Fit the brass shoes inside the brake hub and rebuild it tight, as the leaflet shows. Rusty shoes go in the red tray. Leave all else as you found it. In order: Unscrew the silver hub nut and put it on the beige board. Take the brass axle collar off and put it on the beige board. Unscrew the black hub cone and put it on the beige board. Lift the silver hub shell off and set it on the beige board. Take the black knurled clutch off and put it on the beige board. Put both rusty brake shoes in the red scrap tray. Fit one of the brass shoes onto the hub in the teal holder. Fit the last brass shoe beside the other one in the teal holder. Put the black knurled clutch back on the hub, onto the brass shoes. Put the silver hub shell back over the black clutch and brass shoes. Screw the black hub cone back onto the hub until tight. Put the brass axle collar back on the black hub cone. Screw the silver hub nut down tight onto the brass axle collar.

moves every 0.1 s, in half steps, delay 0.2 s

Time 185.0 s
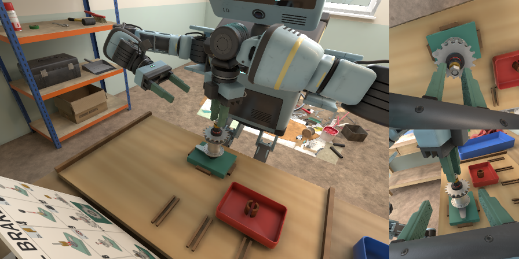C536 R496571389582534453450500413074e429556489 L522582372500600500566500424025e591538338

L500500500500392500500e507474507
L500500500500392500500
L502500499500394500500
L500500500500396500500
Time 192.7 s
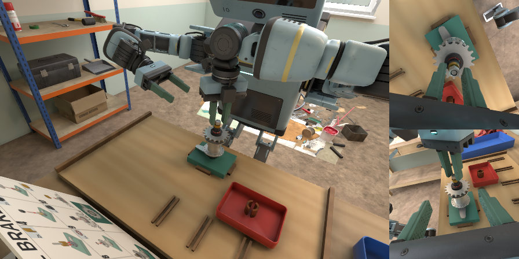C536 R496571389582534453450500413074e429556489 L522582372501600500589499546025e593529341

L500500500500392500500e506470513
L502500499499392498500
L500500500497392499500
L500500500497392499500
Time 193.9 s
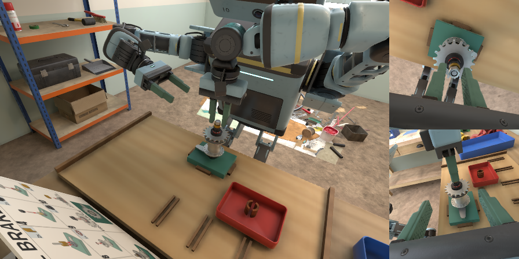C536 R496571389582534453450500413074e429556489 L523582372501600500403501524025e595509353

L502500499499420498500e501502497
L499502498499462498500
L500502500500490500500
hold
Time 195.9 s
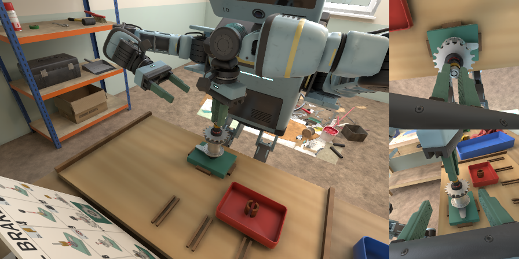C536 R496571389582534453450500413074e429556489 L522582372500600500456500590014e593528342

L502498499501604502500e498510497
L502498499500604500500
L502498499500606500500
L502498499503608501500e496522493
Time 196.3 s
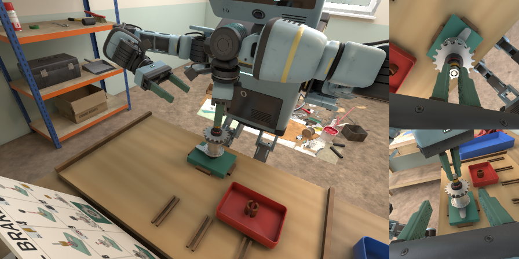C536 R496571389582534453450500413074e429556489 L522582372500600500533500595014e592532340

L502498499503608501500
L502496499500608500500
L502496499500608500500e495518496
L502496499501608502500
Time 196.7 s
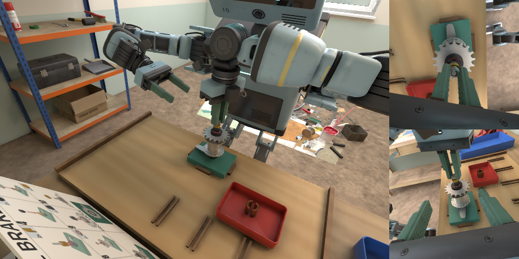C536 R496571389582534453450500413074e429556489 L522582372500600500590500543014e591537339

L500496500501608502500
L500496500500608500500
L500496500500608500500e494512499
L500496500501608502500
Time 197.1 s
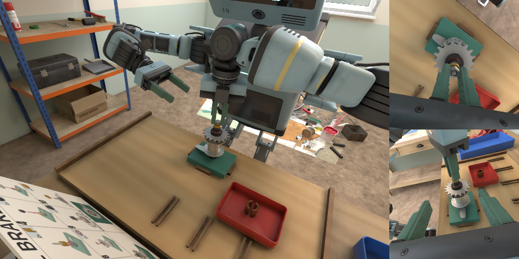C536 R496571389582534453450500413074e429556489 L522582372500600500593500464014e590542338

L500496500501608502500e501492502
L500496500500608500500
L500496500500608500500e496506500
L500496500501588502500
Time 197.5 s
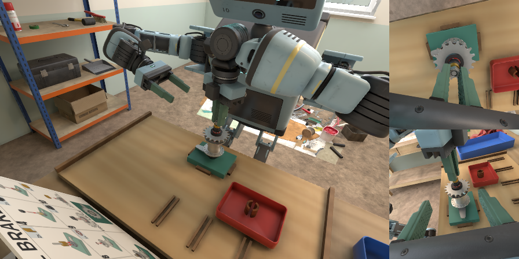C536 R496571389582534453450500413074e429556489 L523582372500600500539500408014e590543337

L500496500501546502500
L500496500500514500500
hold
hold
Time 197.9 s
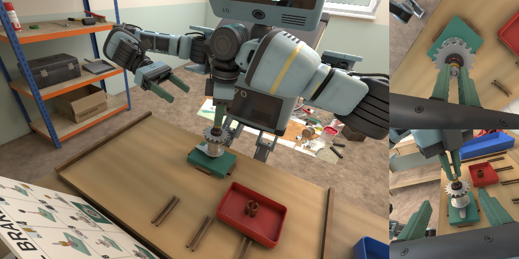C536 R496571389582534453450500413074e429556489 L523582372500600500489500401014e589545337

hold
hold
L500492500
hold
hold
L500492500500500500511
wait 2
R500500500
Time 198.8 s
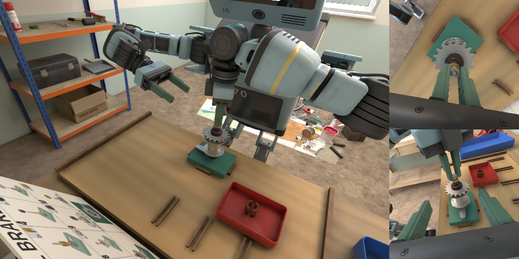C536 R496571389582534453450500413074e429556489 L522582372500600500489500401021e589544337

L500502500502480499500
L500502500500438500500e506486501
L500500500499404498500
L500500500499394498500
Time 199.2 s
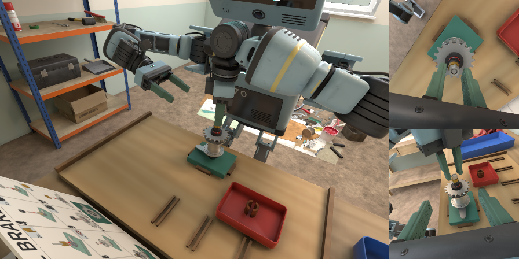C536 R496571389582534453450500413074e429556489 L522581372500600500501500400025e589543338

L500502500500392500500e511476503
L500500500500392500500
L502498499500392500500
L500500500499392498500
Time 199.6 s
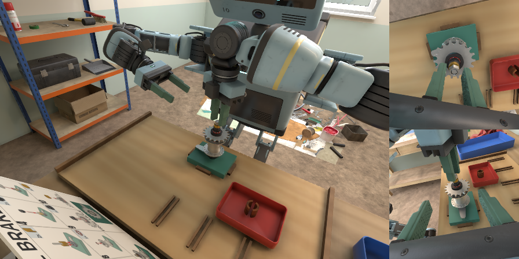C536 R496571389582534453450500413074e429556489 L522581372500600500572500430025e591538338

L500500500499392498500
L500500500499392498500e507472507
L500500500500392500500
L500500500498392501500
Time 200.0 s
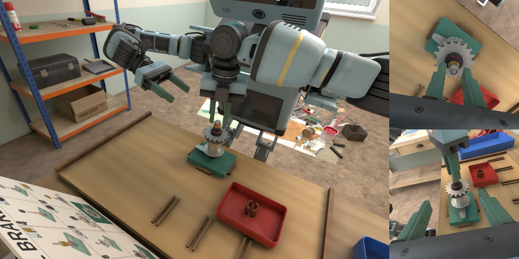C536 R496571389582534453450500413074e429556489 L523581372500600500600500503025e592534340

L500500500499392498500e508472509
L500498500499392498500
L500498500500392500500
L500500500498392501500
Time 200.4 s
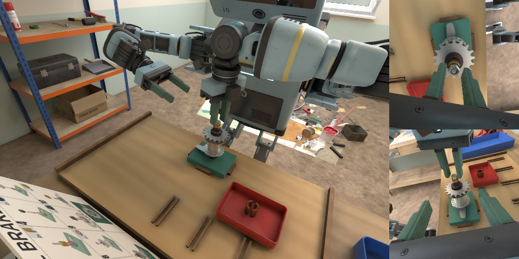C536 R496571389582534453450500413074e429556489 L523581372500600500567500574025e593528342

L502500499499392498500e507468515
L500500500499392498500
L500500500500392500500
L500500500500392500500e504468518
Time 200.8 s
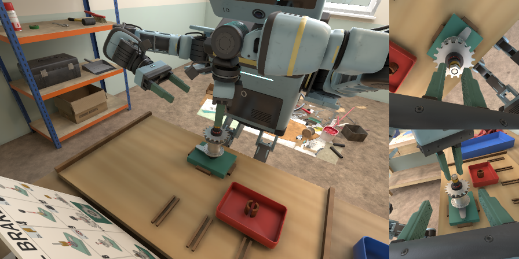C536 R496571389582534453450500413074e429556489 L523581372500600500493500600025e594521344

L500498500499392498500
L500498500499392498500
L500500500499392498500
L500500500499392498500e502464527
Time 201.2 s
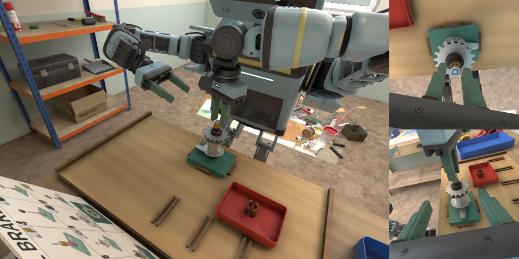C536 R496571389582534453450500413074e429556489 L523581372500600500423500564025e595515349

L500500500499394498500
L500500500498396501500
L500500500498412501500e502488511
L500500500500452500500
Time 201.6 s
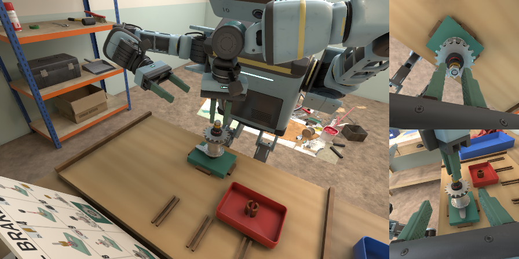C536 R496571389582534453450500413074e429556489 L523581372500600500401500489025e595507354

hold
hold
hold
hold
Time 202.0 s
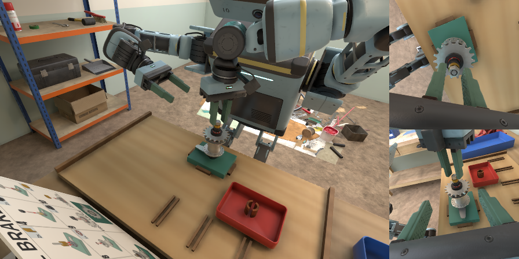C536 R496571389582534453450500413074e429556489 L523581372500600500409500459025e596508354

hold
L500502500
hold
L500502500
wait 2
L500500500500500500475
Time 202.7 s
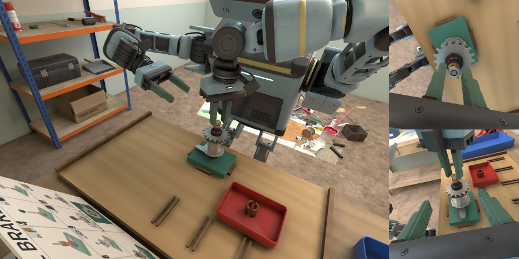C536 R496571389582534453450500413074e429556489 L523582372500600500408500460025e595508354

hold
hold
hold
L500500500500502500500
L501500502500536500500e498540466
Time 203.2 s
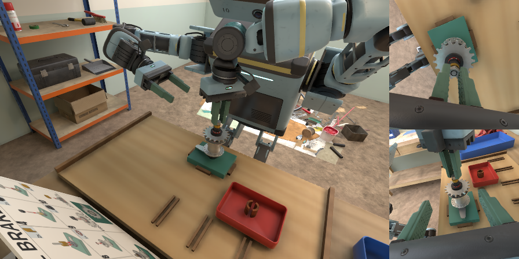C536 R496571389582534453450500413074e429556489 L523582372500600500408500460014e595508354

L501500502500580500500e497570446
L501500502503602501500
L501500502503608501500
L503502501503608501500
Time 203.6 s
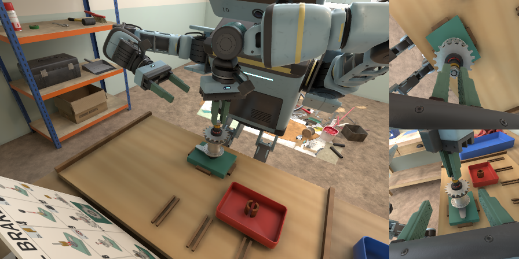C536 R496571389582534453450500413074e429556489 L522582372500600500400500497014e595518347

L503502501502608499500
L503502501500610500500
L503502501501610502500e497526488
L503502501503608501500
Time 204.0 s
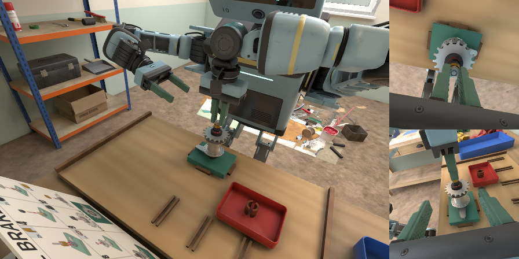C536 R496571389582534453450500413074e429556489 L522582372500600500428500569014e594525343

L504502500502608499500
L504502500502608499500e497520492
L504502500502606499500
L504502500500606500500e499516494
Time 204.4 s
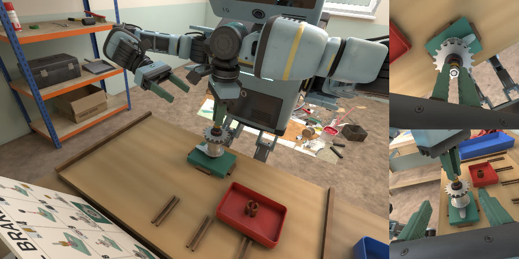C536 R496571389582534453450500413074e429556489 L522582372500600500500500600014e593530341

L503502498500606500500
L503502498502608499500
L503502498502608499500
L503502498502608499500e496524493
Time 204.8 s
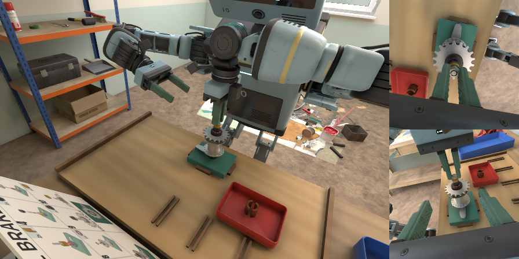C536 R496571389582534453450500413074e429556489 L522582373500600500571500571014e592535339

L503502498500610500500
L502502496500610500500
L501502497502608499500e495520496
L501504497503608501500
